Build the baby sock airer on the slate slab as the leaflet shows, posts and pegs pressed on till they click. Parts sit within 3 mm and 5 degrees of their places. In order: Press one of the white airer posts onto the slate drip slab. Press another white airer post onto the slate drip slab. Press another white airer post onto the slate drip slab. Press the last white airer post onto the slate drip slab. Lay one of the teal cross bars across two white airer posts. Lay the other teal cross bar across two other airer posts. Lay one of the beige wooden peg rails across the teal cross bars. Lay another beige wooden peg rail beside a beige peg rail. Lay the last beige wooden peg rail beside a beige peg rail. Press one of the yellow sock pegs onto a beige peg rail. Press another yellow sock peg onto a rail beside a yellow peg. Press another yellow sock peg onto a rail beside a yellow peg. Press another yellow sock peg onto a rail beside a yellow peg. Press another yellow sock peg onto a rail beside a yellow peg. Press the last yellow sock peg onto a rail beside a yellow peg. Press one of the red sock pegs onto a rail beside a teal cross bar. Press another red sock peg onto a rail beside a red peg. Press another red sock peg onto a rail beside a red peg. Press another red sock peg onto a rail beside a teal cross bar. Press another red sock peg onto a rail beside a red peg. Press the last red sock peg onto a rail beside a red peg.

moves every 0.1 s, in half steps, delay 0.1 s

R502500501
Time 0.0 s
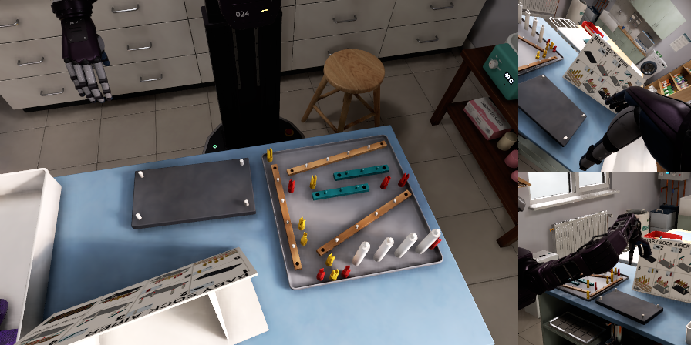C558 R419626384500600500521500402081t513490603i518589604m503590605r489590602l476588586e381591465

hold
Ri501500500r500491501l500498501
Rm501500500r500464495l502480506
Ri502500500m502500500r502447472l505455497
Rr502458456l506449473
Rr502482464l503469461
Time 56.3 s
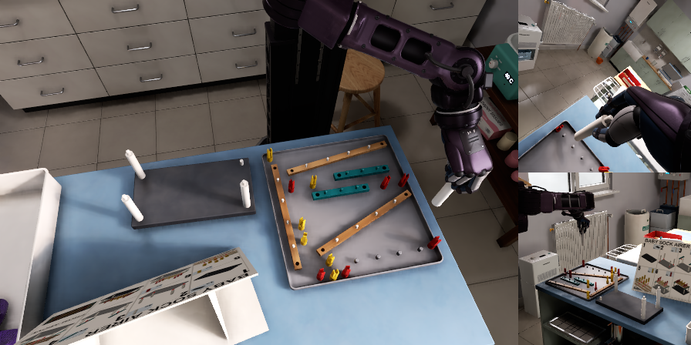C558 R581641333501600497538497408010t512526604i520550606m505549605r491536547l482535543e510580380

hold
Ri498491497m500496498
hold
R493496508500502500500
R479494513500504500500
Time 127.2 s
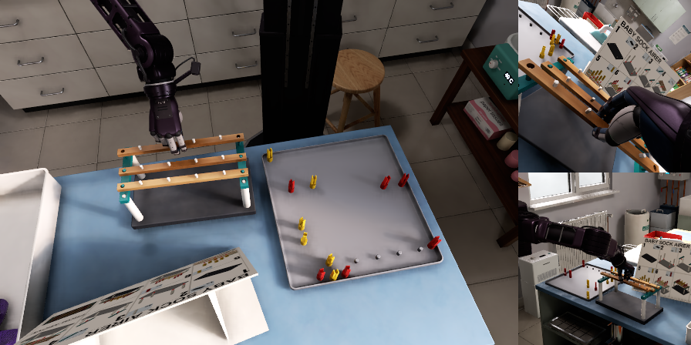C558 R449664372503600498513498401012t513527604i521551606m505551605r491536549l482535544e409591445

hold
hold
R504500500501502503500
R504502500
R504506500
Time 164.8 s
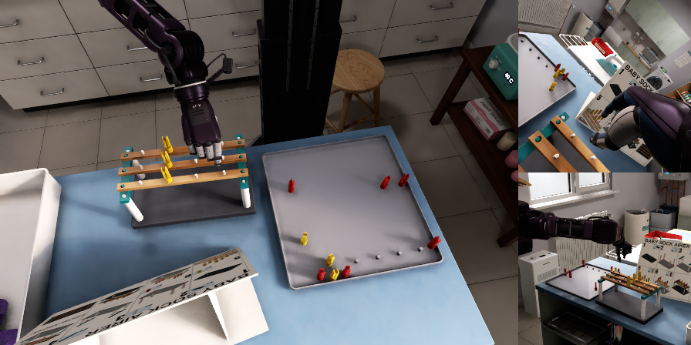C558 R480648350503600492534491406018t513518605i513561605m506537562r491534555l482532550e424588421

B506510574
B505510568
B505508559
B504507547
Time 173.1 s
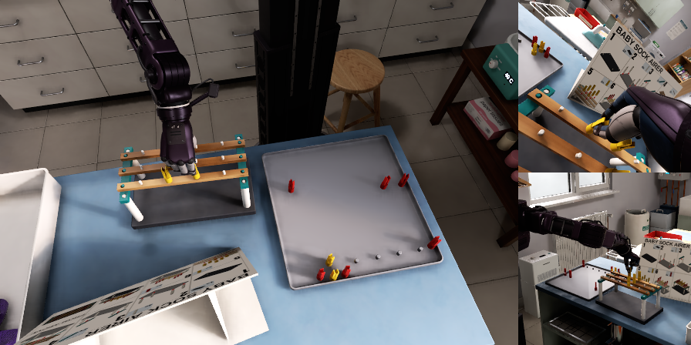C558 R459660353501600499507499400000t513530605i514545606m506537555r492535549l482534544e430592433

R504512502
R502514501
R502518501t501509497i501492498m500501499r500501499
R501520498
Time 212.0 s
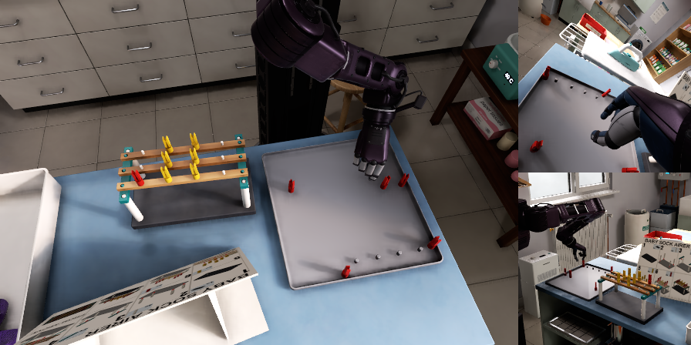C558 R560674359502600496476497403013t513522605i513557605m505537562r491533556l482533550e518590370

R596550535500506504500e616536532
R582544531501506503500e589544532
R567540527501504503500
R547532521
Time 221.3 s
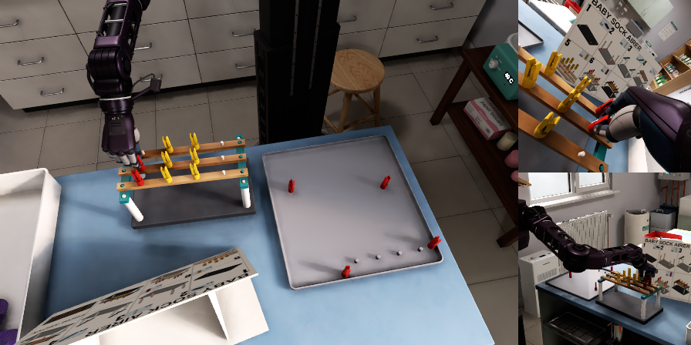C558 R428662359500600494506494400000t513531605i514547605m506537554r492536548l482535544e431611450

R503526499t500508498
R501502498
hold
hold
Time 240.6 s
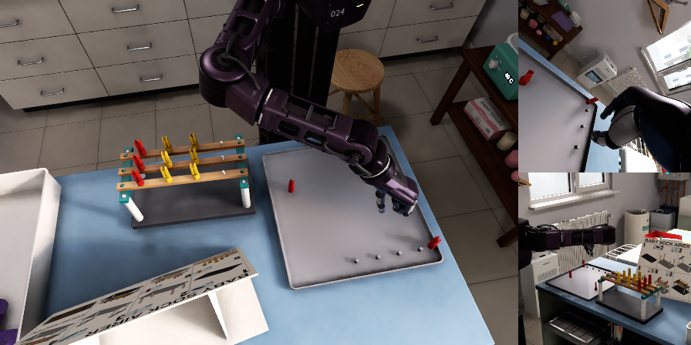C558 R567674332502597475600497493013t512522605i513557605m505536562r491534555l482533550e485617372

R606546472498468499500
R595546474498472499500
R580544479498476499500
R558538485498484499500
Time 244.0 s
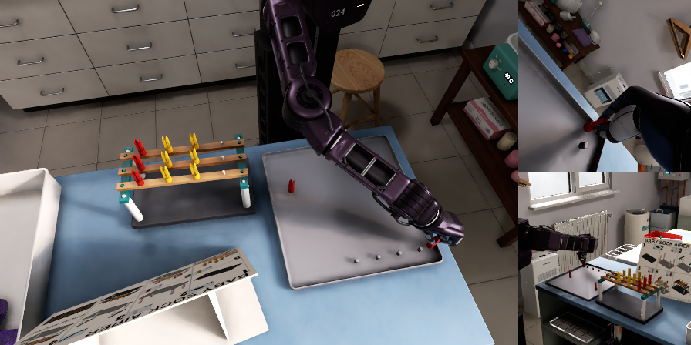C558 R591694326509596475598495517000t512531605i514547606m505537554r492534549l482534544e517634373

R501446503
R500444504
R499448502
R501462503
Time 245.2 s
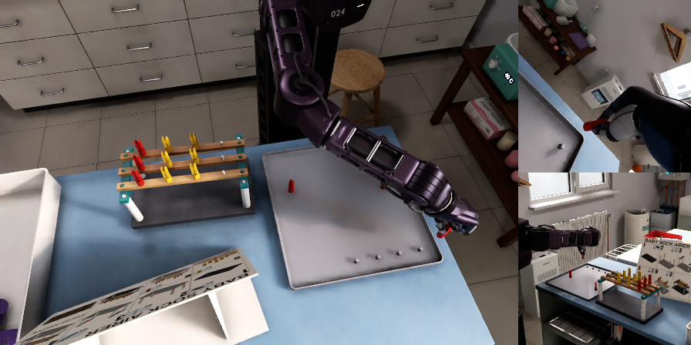C558 R591680326509596475598495517000t514531605i514547606m505538554r492535548l482534544e513626371

B497496471
B495494456
B494493443
B493492435
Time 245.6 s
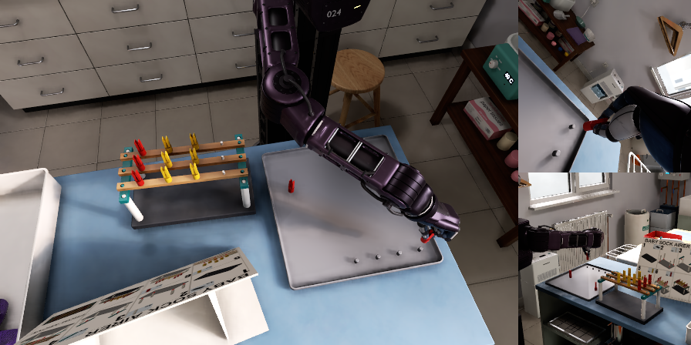C558 R574680322507597475600495508000t514531605i514547606m505538554r492535548l482534544e498626375

B492491427
B492491424
B492491423
B492491425
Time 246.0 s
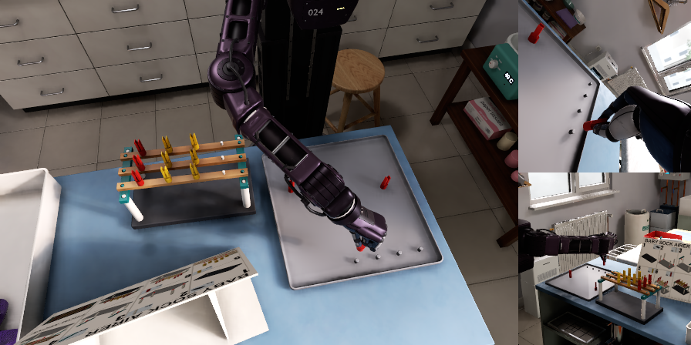C558 R536680319501596474599495487000t514531605i514547606m505538554r492535548l482534544e472626386

B492491432
B493492442
B495494455
B497496468
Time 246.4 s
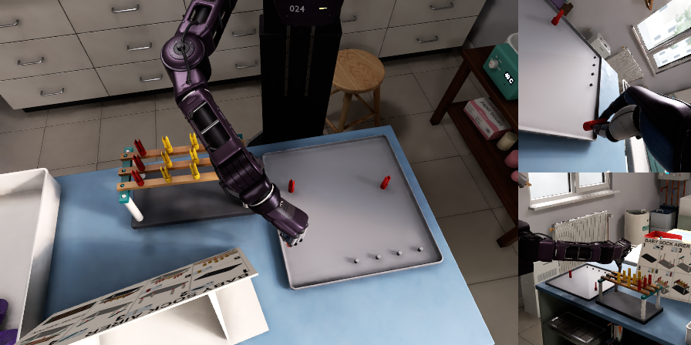C558 R502680323497596474595495469000t514531605i514547606m505538554r492535548l482534544e453626400

B499498483
hold
hold
hold
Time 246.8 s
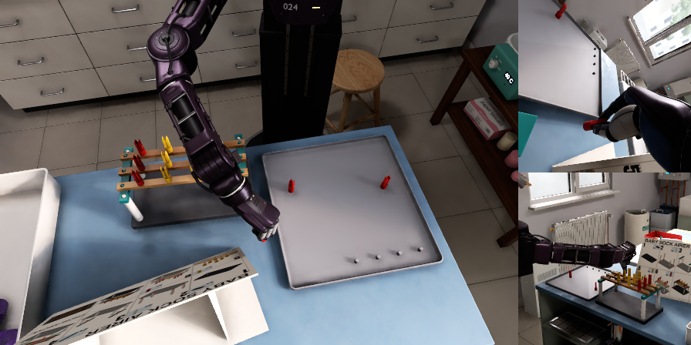C558 R495680325495597474594495465000t514531605i514547606m505538554r492535548l482534544e450627402

hold
R500484506500504500500
R496470509500510500500
R490456520500520500500
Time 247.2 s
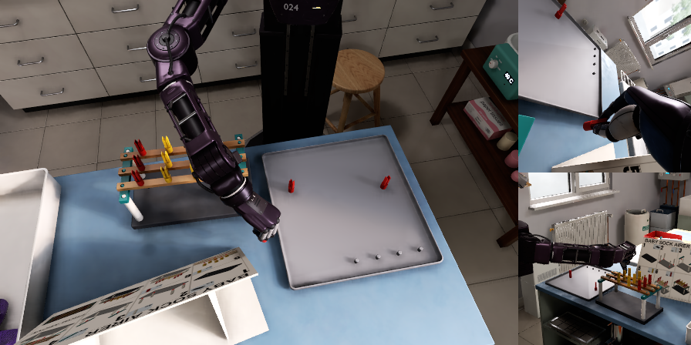C558 R495679325495597474593495464000t514531605i514547606m505538554r492535548l482534544e448625403

R483448530499530502500t500509497
R480448537500536500500
R478450538500540500500
R478458538503540499500
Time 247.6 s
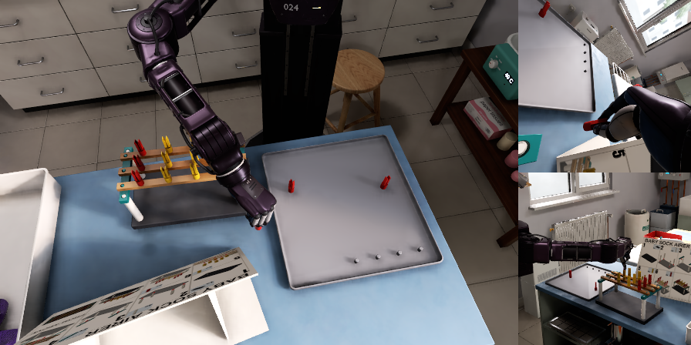C558 R491670330490596475584495446000t513531605i514547606m505538554r492535548l482534544e438615407

R480462539502540501500e467456523
R480464539500540500500e468460526
R478466538500542500500
R476468538500542500500
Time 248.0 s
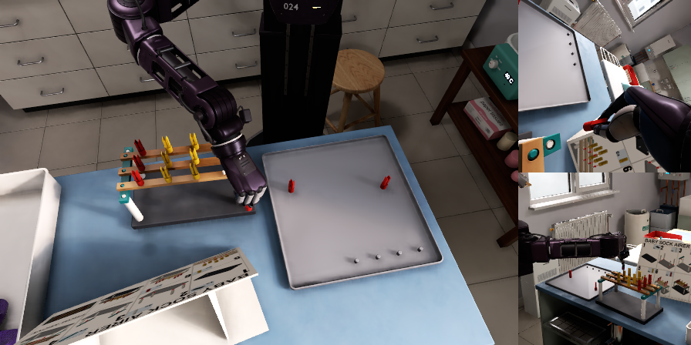C558 R486663338484596479567495426000t513531605i514547606m505538554r492535548l482534544e432607412

R478468538502542501500
R478470538502540501500
R479472537500540500500
R477476536500540500500
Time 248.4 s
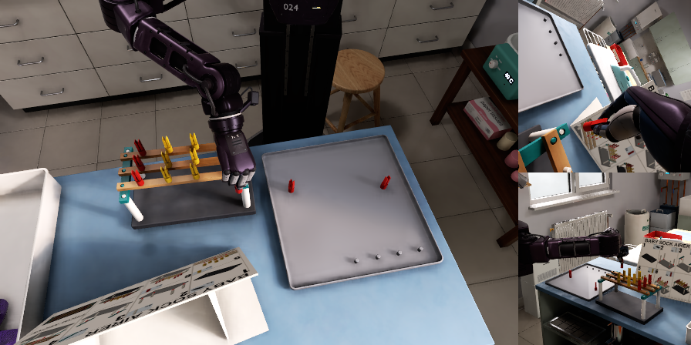C558 R481657345479596484545495411000t513531605i514547606m505538554r492535548l482534544e429605416

R479482537500540500500
R478486538502542501500e495488507
R479492537502540501500e498480506
R484504528502530501500e501478503
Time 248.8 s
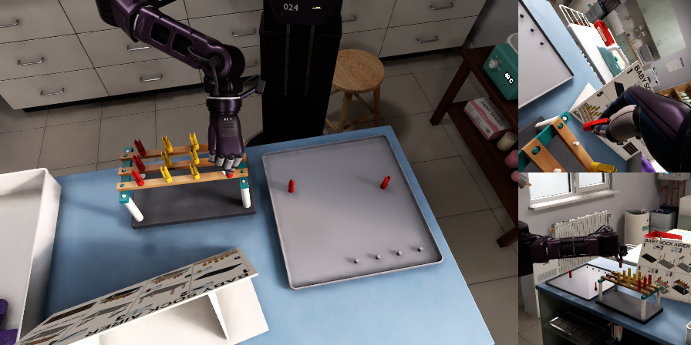C558 R476654352476597491519495402000t513531605i514547606m505538554r492535548l482534544e427602417

R491514518500518500500e502488501
R498512510500508500500
hold
R501500503501502503500
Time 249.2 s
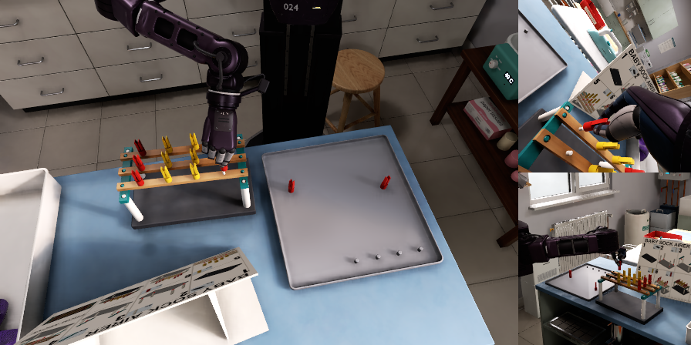C558 R474655355475597494507495400000t513531605i514547606m505538554r492535548l482534544e427601418

hold
hold
hold
R502500501498498499500
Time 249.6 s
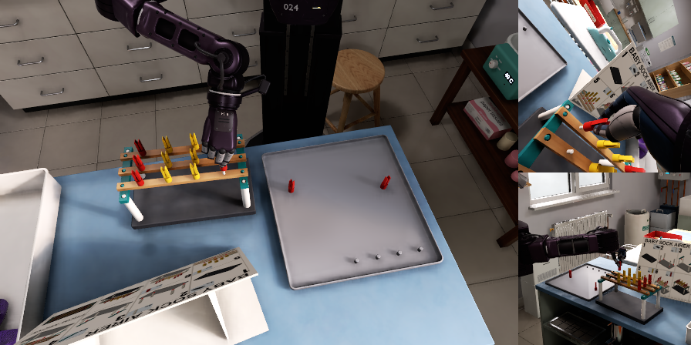C558 R474656355474596494506496400000t513531605i514547606m505538554r492535548l482534544e428601417

R500500500496498498500e496496505
R499504502496498500500t502509497e496494505
R501506503e502488501
R503510503e503494499
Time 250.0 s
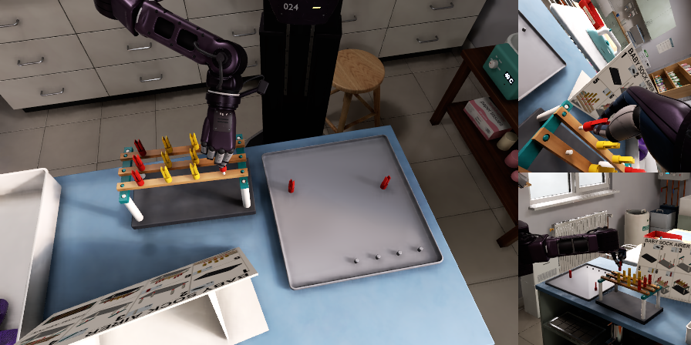C558 R474656355474596492507494400000t513531605i514547606m505538554r492535548l482534544e427600418

R504510502
R502512501
R502512501
R502512501
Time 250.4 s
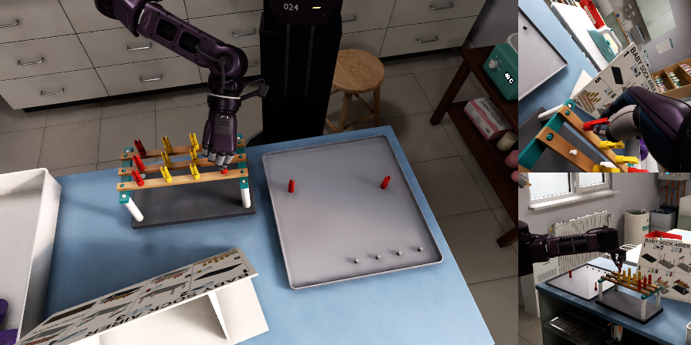C558 R474659355474596492507494400000t514531605i514547606m505538554r492535548l482534544e428600417

R504510502
R501512503
R501512503
R501514503
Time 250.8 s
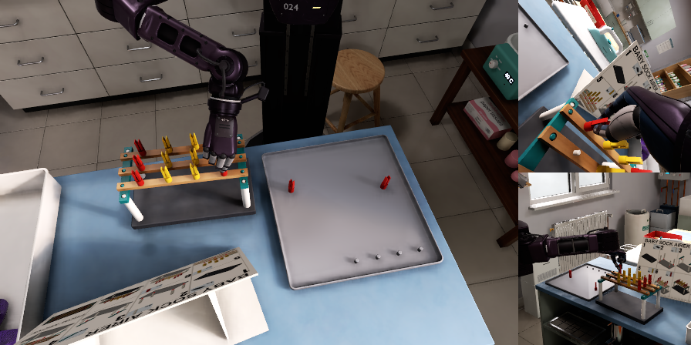C558 R474660355474596491507493401000t513531605i514547606m505538554r492535548l482534544e428601417

R502516501
R502520501
R502520501
R501520503
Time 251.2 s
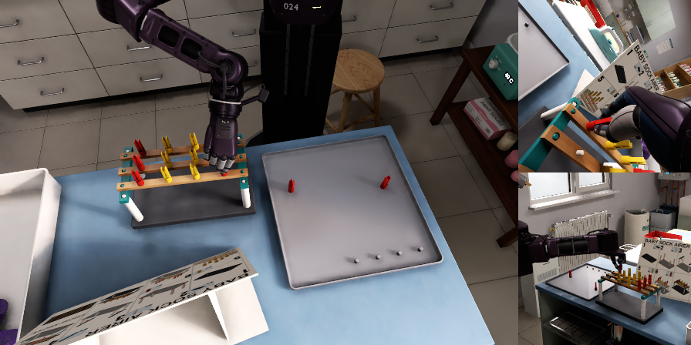C558 R474662355474596491508493401000t512532604i514547606m505538554r492535548l482534544e428602417

R499524502
R500524500
R501502498500500500500t501508498
R501500498502500501500
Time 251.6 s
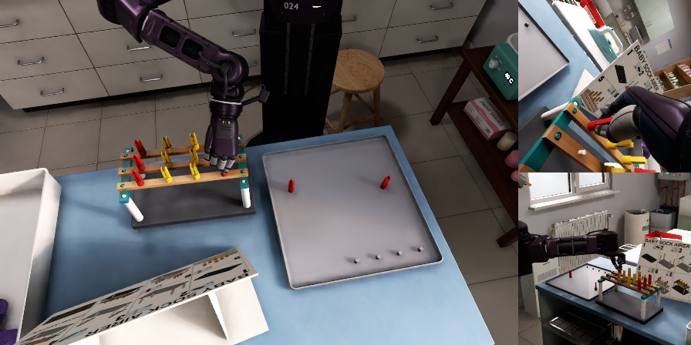C558 R474662355474596490507492401000t512532604i514547606m505538554r492535548l482534544e428603417

hold
hold
hold
hold
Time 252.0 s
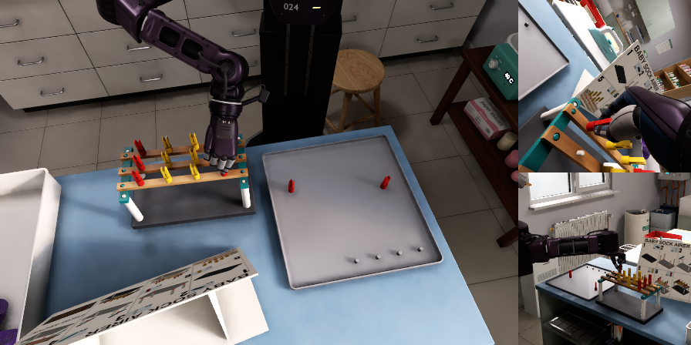C558 R474662355474596491507493401000t512531605i514546606m505538554r492535548l482534544e428603417

R499502502503500499500t502508498i501493498
R499500502t500503499i500497499
R499498502t500499500i500501500
R502494501t500496500i500502500
R502488501t500495500i500504500
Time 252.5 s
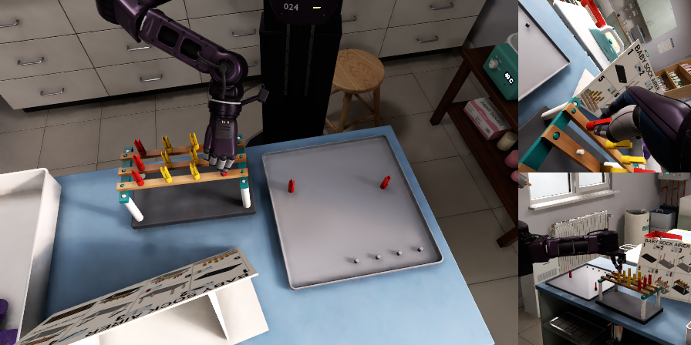C558 R474662355474596492507494400001t512530605i514548606m505538554r492535548l482534544e427602417

R504484502500502500500t500490500i499511499m500499503r500500502l500500501
R517482505499508497500t501494500i499508499r500499503l501498503e512480492
R533486509500518494500m500498504l500499504e531468478
R551494512501528492500m500498504r500498503e549462464
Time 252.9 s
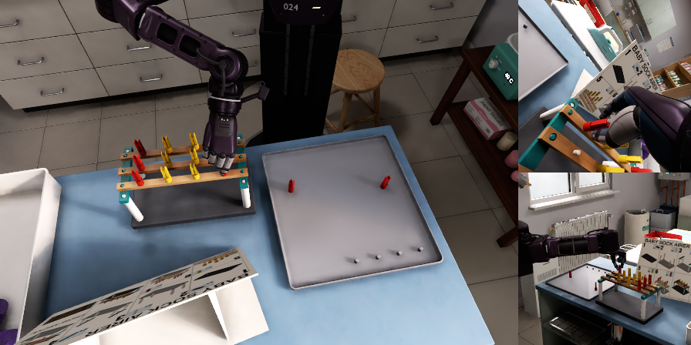C558 R475659356475597493504493400012t512522605i513557605m505537557r492535550l482533546e430599415

R561504514503536488500r500498503l500500503e563462457
R567514516501538487500m500500502e573466454
R567520516499540487500i500499500r500500502e580464457
R567526516498538488500m500501501l500500501e584474459
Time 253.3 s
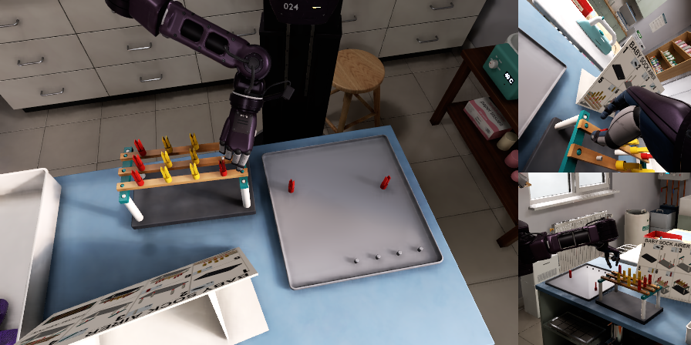C558 R487660358482598498481495402012t513522605i513557605m506535560r492533553l482533549e443592407

R567530516496540488500m500501501e589478461
R567536516496538488500m500501501r500501501e590486465
R566544518496540488500m500501501e597492468
R566556518495538487500m500501501e605504471
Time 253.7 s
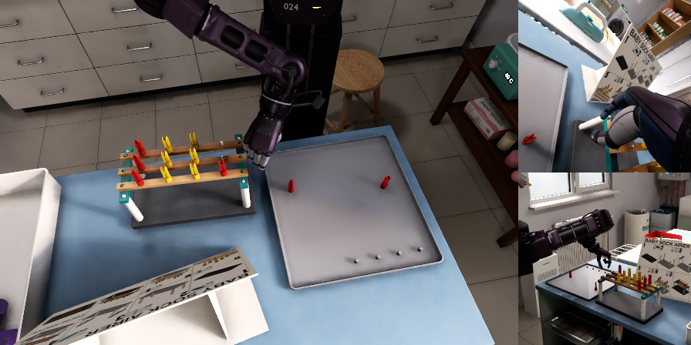C558 R499667361490600500456496410012t513522605i513557605m506536561r492533555l482533550e461589400

R562568517494536489500e593526473
R550574514495528491500
R535570510496520494500
R519558506498512495500
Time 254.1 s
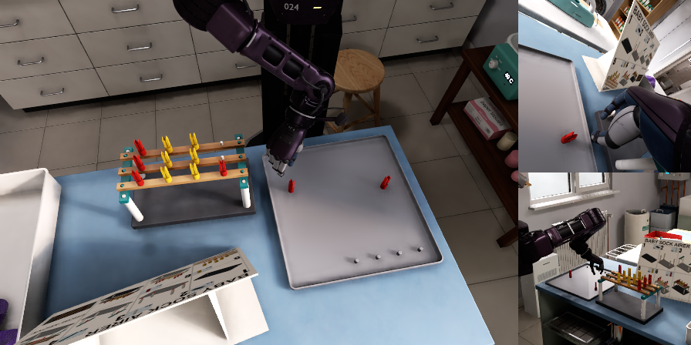C558 R510680364496600498437496422013t513522605i513557605m506537562r492534555l482533550e475597395

R509544504
R503526503
hold
hold
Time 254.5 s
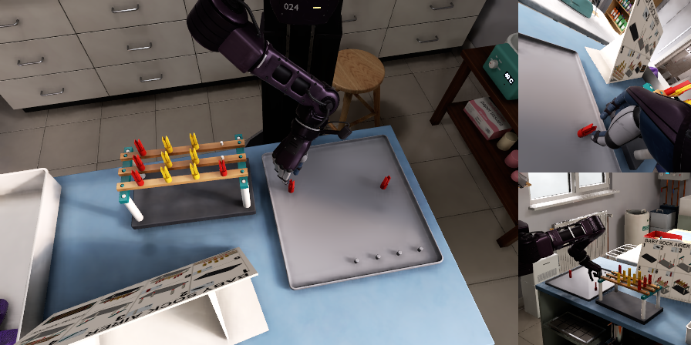C558 R512688364498600498434497425013t513522605i513557605m506537562r492534555l482533550e477602394

hold
R504518502499498502500t500506500i500495500
R506538502498496504500
R506544502t500506500i500495500e519530497
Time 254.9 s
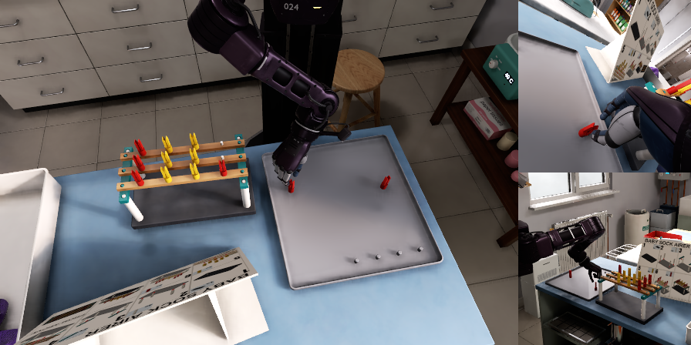C558 R512691364497600498435496424007t513526605i513553605m506537562r492534555l482533550e478605394

R504532502497498501500t500506500i500495500
R501516503t500506500i500495500
Rt500506500i501494500
Rt500503499i500498499
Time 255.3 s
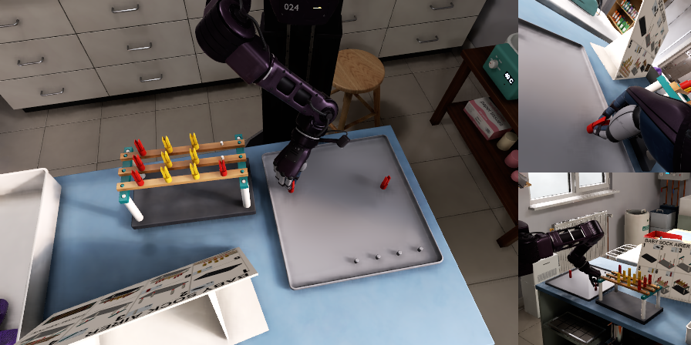C558 R512695364497600496436495423000t513531605i513549606m506537562r492534555l482533550e480608394

Rt500506498i501494498m500500499l501500499
Rt501509497i502492497m500500497r500500497l501500498
Rt501508497
Rt501509497i501491497m500500497l500500498
